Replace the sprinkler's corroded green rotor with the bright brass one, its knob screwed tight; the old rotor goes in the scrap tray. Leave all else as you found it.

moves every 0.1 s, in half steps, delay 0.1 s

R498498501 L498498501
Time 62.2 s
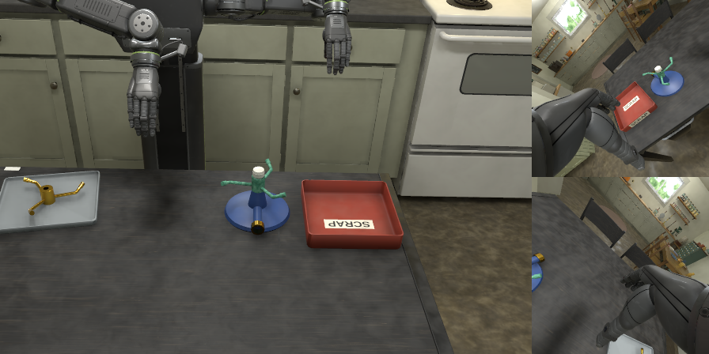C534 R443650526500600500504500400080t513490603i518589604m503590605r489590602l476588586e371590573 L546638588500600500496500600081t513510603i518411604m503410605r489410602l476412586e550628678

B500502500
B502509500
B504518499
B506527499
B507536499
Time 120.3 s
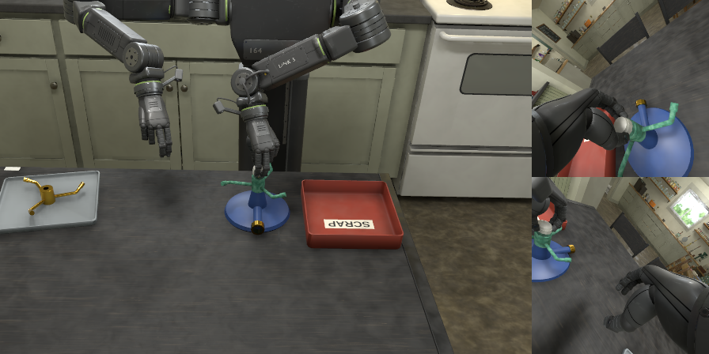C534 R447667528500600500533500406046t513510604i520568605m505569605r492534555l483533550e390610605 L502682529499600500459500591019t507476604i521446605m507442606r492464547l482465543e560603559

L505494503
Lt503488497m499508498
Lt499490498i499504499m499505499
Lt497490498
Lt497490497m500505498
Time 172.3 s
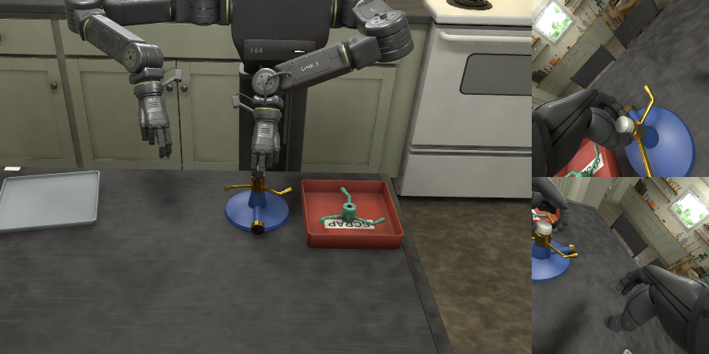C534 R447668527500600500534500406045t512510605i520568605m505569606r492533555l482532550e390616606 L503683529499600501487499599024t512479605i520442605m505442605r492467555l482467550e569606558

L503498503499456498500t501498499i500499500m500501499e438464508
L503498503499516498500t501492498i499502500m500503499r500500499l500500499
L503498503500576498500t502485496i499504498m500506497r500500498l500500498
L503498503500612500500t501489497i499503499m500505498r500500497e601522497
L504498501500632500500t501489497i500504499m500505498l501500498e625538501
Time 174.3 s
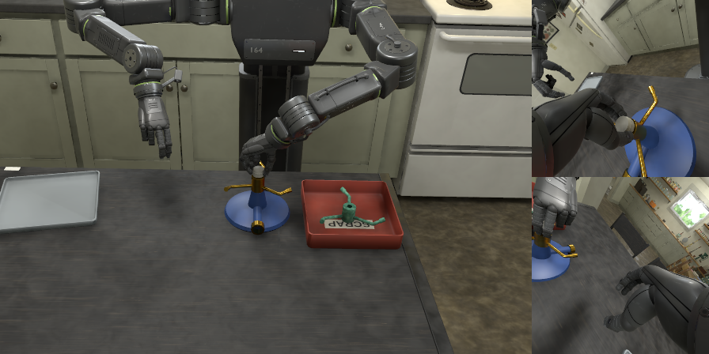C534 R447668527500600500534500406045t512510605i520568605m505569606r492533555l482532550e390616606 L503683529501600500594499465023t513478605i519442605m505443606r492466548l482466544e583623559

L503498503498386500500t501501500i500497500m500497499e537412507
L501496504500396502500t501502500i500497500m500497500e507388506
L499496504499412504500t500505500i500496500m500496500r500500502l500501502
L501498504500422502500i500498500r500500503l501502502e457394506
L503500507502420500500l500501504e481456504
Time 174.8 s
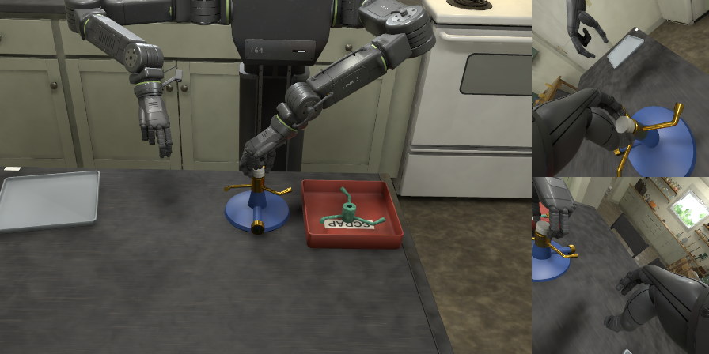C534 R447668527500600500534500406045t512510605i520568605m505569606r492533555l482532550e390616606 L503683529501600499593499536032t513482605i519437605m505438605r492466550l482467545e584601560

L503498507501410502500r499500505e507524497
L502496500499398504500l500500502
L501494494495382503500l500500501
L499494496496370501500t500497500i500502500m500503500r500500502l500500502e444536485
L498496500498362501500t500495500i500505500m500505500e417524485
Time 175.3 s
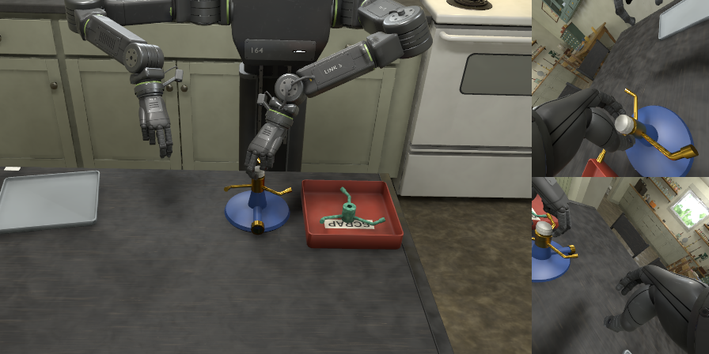C534 R447667527500600500534500406045t512510605i520568605m505569606r492533555l482532550e390616606 L503683529501600501543499590033t513483605i519438605m505438605r491466555l482467548e582608559

L499498504498362500500t500495500m500505500e385488491
L501498502498376500500t500495500i500505500m500505500e379468500
L501496502497404497500t500499500i500501500m500501500e400468505
L503496503499462498500t500494498i500503499m500503498r500500499e447464508
L503498503499524498500t501488497i500505499m500506498r500500497l501500498
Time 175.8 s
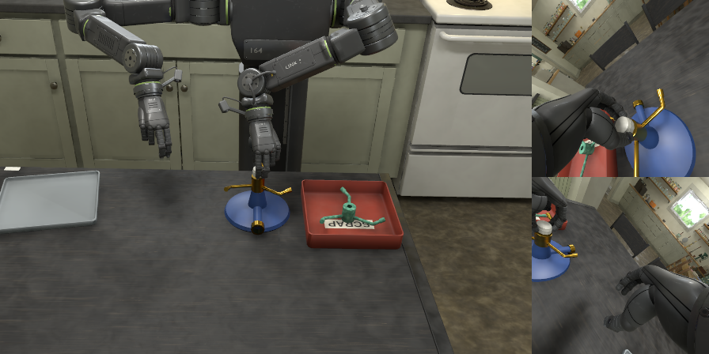C534 R447668527500600500534500406045t512510605i520568605m505569606r492533555l482532550e390616606 L503683529500600500466500594023t513478604i520443605m506442605r492466555l482467550e562604558

L503498503500580500500e557484501
L503498503502616500500t501491498i499504499m500504499e603522498
L503498503502634500500t501490497m499505498r500500498l501500498e621534502
L504498501500638500500t500489497i499506499r500500498
L503498503500630502500t500488496i499507498m500506497r500500498l500500498
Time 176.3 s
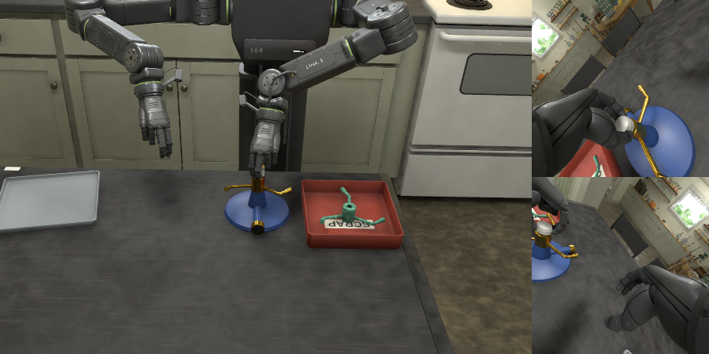C534 R447668527500600500534500406045t512510605i520568605m505569606r492533555l482532550e390616606 L503683529501600501541498591021t514477604i519443605m505443605r492466552l483467547e580605559

L501500504500620502500m500506498r500500498l500500498e530468511
L501498504500608502500t499487497i499509498m500508498r500500498
L502496500499594504500t500488497r500500498l500499498e505490503
L500496498499582504500e531562497
L500498500499578504500e545618494
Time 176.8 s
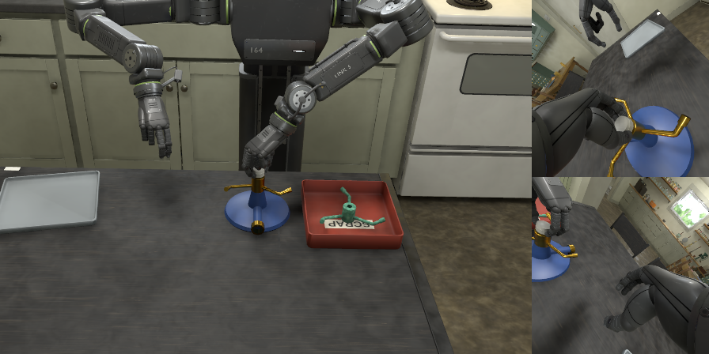C534 R447668527500600500534500406045t512510605i520568605m505569606r492533555l482532550e390616606 L503683529502600500593498536021t513477604i520444605m504444605r492467549l482466544e585602560

L502498500500590502500t501486496i499507498m501506498r500499499l500499499
L504498501501612502500
L503498503501618502500
L501498504501608504500
L501498504501578504500r500499499e441522490
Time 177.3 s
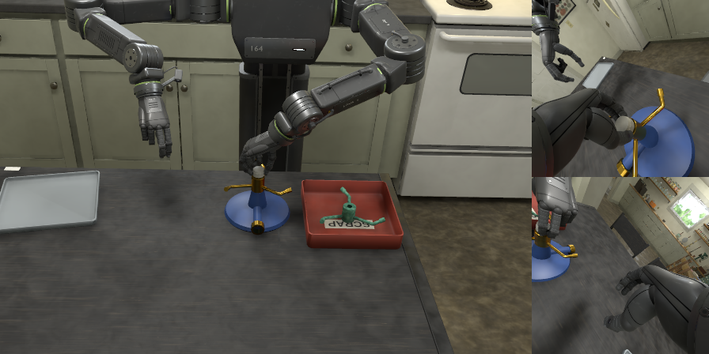C534 R447668527500600500534500406045t512510605i520568605m505569606r492533555l482532550e390615606 L503683529501600500593499464021t514477604i520443605m505444605r492466548l482465543e583624559

L501496504500544502500
hold
hold
Lt500488497i499506499r499499499
Lt500486496i499507498
L501498502500494500500t500490498i500505499m500505499r500499500
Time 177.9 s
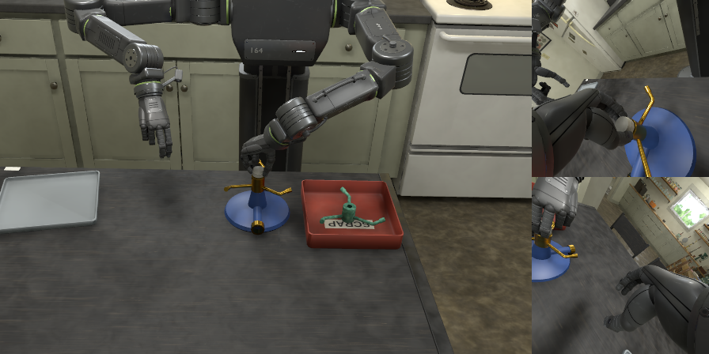C534 R447668527500600500534500406045t512510605i520568605m505569606r492533555l482532550e390616606 L503683529500600500585500447021t513477604i519444605m505444605r491464547l482465543e578624558

L501498502500470500500t500497499i500501499m500501499r501500500
L503498503498440500500t500501500i500499500m500499500r501501500
L503498503499406498500i500498500m500498500r500501500e563460511
L503498503498386500500t501501500i500497500m500498500e549420510
L501498502500390502500t501502500i500497500m500497500
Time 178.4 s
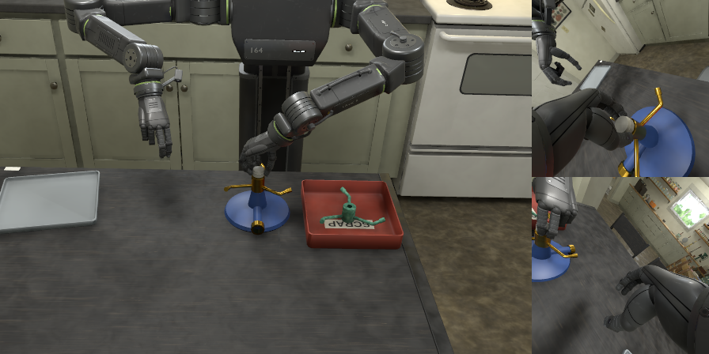C534 R447668527500600500534500406045t512510605i520568605m505569606r492533555l482532550e390616606 L503683529502600499600498500026t513479605i520441605m505442605r492465547l482465543e587618560

L499496504499406504500t501504500i500496500m500496500e486378507
L501496504501418504500e459384507
L503498505501422502500i500499500r500500503l500502502e468428505
L503500507502414500500t500501500r500501503l500501505e498500500
L501498502500404502500r500501506l501501504
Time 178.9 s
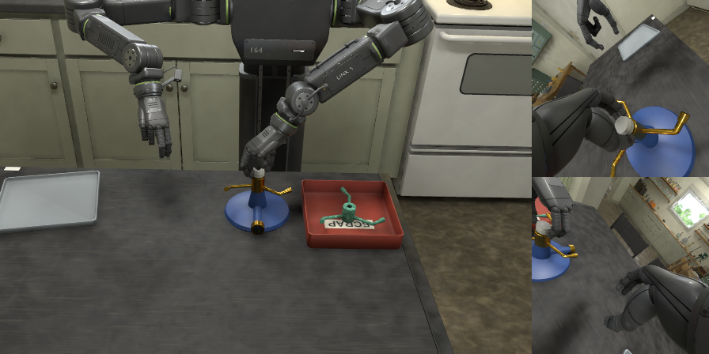C534 R447668527500600500534500406045t512510605i520568605m505569606r492533555l482532550e390616606 L503683529502600501585498553032t513483605i520438605m505438605r492465549l482467545e584600561

L500496498497388503500l500500502
L499494496495374503500t499499500m500501500l500500503
L499494498496364501500t499495500i500504500m500505500r500500503e432536484
L500496500498360500500e396504488
L501498502498370500500t500495500i500504500m500505500e375468497
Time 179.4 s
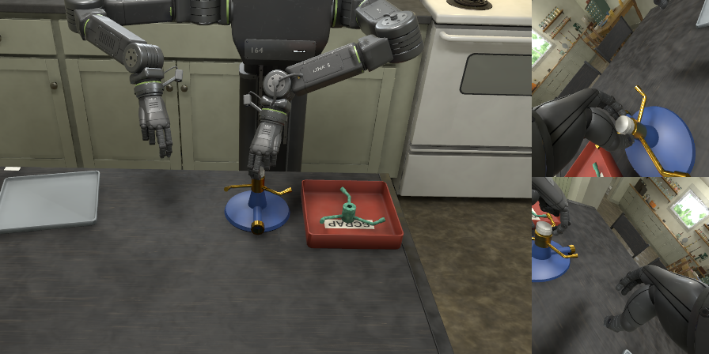C534 R447668527500600500534500406045t512510605i520568605m505569606r492533555l482532550e390616606 L503683529500600501511499599026t512480605i520441605m505442605r492466555l482467549e576609558

L501498502498388500500t500499500i500500501m500501500e386464504
L501496502497438497500t501495499i500502500m500503499r500500499e426466507
L503496503499500498500t502489497i499505499m500506498r500500497l501500498e476470507
L503498503500560498500t502485496i499507498m499507497e532476503
L503498503502604500500t501491498i499504499m500505498e589508498
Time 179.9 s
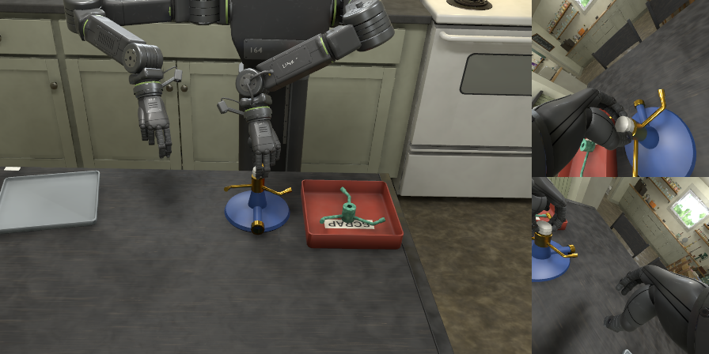C534 R447668527500600500534500406045t512510605i520568605m505569606r492533555l482532550e390616606 L503683529500600500478500598021t513477604i520443605m505444605r492466553l482467548e564601559

L501498502502628500500t500491498r500500498l500500498e619534500
L502498500500638500500t500489497i500505498m500505498r500500498
L503498503500634502500t500488496i500506498m500506498r500500498l500500498
L503498505500622502500t500487496r500500498l500499498
L503498505501612502500t500487496i499507498m500507498r500500498e510456511
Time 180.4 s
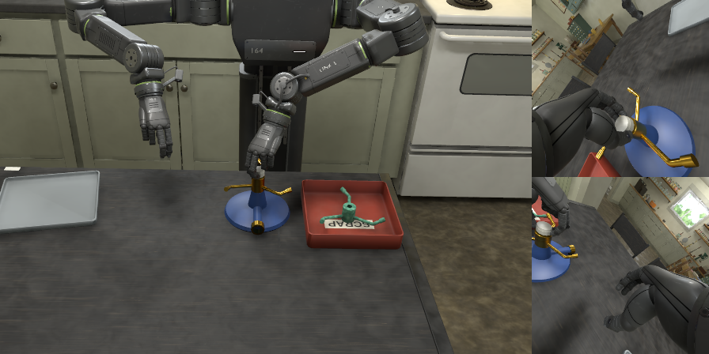C534 R447668527500600500534500406045t512510605i520568605m505569606r492533555l482532550e390616606 L503683529502600501566498575021t512476604i520442605m505443605r492466550l482466546e584604560

L502498500500598502500m500509498r500500498l500499498
L499496498497586503500t502489497i499509498m500510497e515530497
L498496500497578503500e540594495
L502496500500584502500t502487497i499506499m500507498r499499499l500499499
L504498501501604502500t502485496
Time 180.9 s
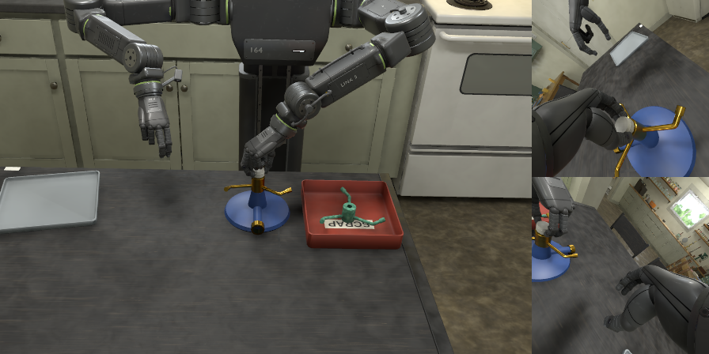C534 R447668527500600500534500406045t512510605i520568605m505569606r492533555l482532550e390616606 L503683529502600500598498519021t512477604i520444605m506444605r492466548l482465544e588611560

L503498503501618502500
L501498504501614504500
L501498504501584504500t500491498i500505499m500505498e441536490
L501496504500524502500t500498500i500501500m500501500
L501498504498464500500t500501500i500499500m500499500
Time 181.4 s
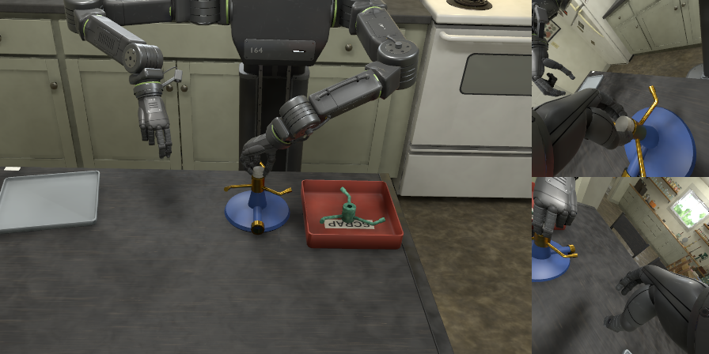C534 R447668527500600500534500406045t512510605i520568605m505569606r492533555l482532550e390616606 L503683529500600500589500455021t513478605i520443605m506444605r491465548l482465543e581625559

L503498503499412498500t500501500i500498500m500498500e553452509
L503498503498386500500t501501500i500497500m500498500
L501498502500392502500t501502500i500497500m500497500e515390506
L499496504499408504500t501504500i500496500m500495500r500500502l500500501
L501498504500420502500t500504500m500496500r500501503l501503503e455384506
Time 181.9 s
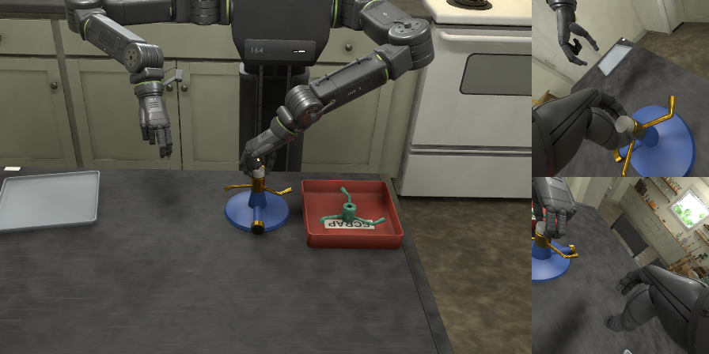C534 R447667527500600500534500406045t512510605i520568605m505569606r492533555l482532550e390616606 L503683528501600499598499522029t513481605i520439605m506440606r491465548l482465543e587608560

L504498507502420500500i500499500m500498500l500501503e470434505
L503498507501412502500r500500505l500502504e504510499
L501498502500402502500r500500504
L501496496497388503500l501501503
L501494496495374503500t500498500i500501500m500502500r500500502l501500502e458544486
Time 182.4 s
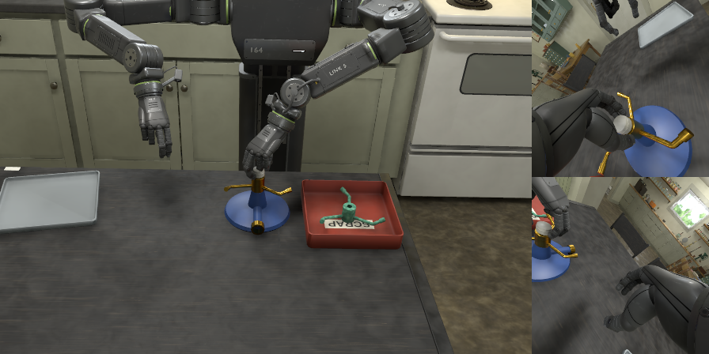C534 R447667527500600500534500406045t512510605i520568605m505569606r492533555l482532550e390616606 L503683529501600501564498577033t513483605i520438605m506437606r491466554l482467548e584606560

L498496500496364501500t500494500i500505500m500506500e428530485
L500496502498360500500e392498489
L500498502498372500500t500495500i500505500m500506500e377468498
L501496502499392498500i500501500m500502499e388464504
L503498503499444498500t501492498i499503499m499504498r500500499l500500499e433470507
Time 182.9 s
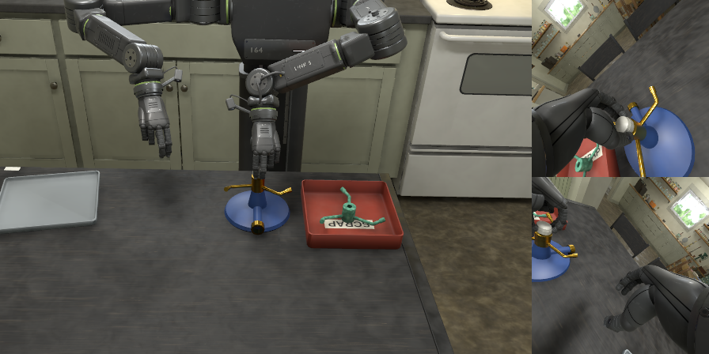C534 R447668527500600500534500406045t512510605i520568605m505569606r492533555l482532550e390616606 L502683529499600500475499597023t512479605i520443605m506443606r491466555l482467550e565605558

L503498503499504498500t502487496i499505498m499506497r500500497l500500498e484470507
L504498501500564500500t502486495i499506498m499507497e538478503
L503498503500606500500t501486496i499507498m500509497l501500498e595514498
L504496501500630500500r500500498l501499498e621536500
L504498501500640500500t499486496r500500498
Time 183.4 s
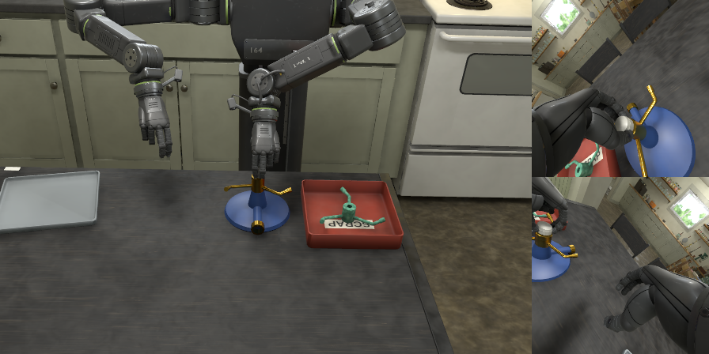C534 R447668527500600500534500406045t512510605i520568605m505569606r492533555l482532550e390616606 L503683529500600501515499599020t514476604i519444605m505444605r492466552l483467547e574604558

L503498503500634500500m500507498r500500498l500500498
L503498503500624502500t498486496r500500498l500500498e542472512
L503498505500612502500
L502496500499598504500t498487496m500508497r500499498l500499498e499472506
L500496498499586504500e523538499
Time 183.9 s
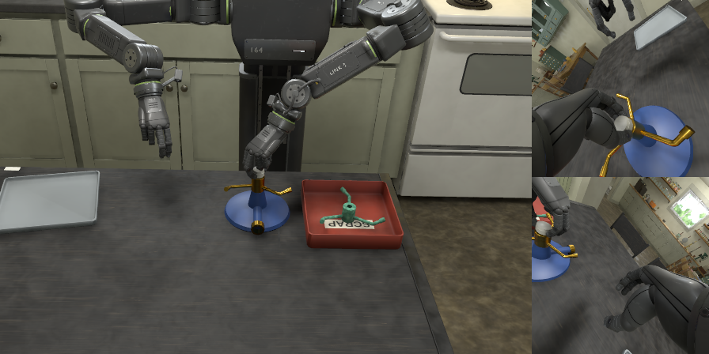C534 R447668527500600500534500406045t512510605i520568605m505569606r492533555l482532550e390616606 L503683529502600501586498550020t512475604i519444605m505443605r492466549l482466544e583599561

L500496498499578504500e542600496
L502496499500584502500
L502498499501604502500i500505499r500499499l500499499
L502498500501618502500
L501496502503612505500
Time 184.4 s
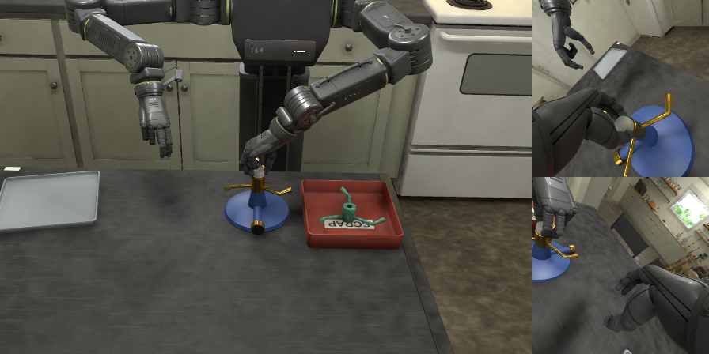C534 R447668527500600500534500406045t512510605i520568605m505569606r492533555l482532550e390616606 L503683529502600500599498484020t514476604i520444605m505444605r492465548l482465543e586621560

L501496502501580504500t499492498i499504499m500505499e445534491
L501496502501520502500t500499500i500501500m500501500
L501496502500460500500t500501500i500499500m500499500e528476505
L501498502498408500500t500501500i500498500m500498500
L501498502498388500500t500501500i500497500m500498500e545420509
